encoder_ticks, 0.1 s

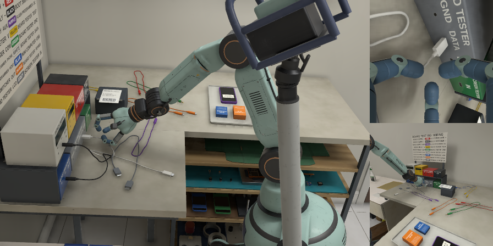R joints 3 10 118 138 16 -100, 589 8 899, 78 13 -61, 53 -65 55, 21, tips 0 -19 132, 16 9 132, -16 10 133. Torso joints 114. Base. Camera -29 1102 1683, 24 -83 -51, -95 -31 6
2088,2158,3391,3615,2225,914,21,0,-19,132,16,9,132,-16,10,133,114,0,0,2048

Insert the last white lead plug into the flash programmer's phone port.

2135,2112,3456,3450,2327,877,21,0,-18,133,16,9,132,-16,10,133,114,0,0,2048
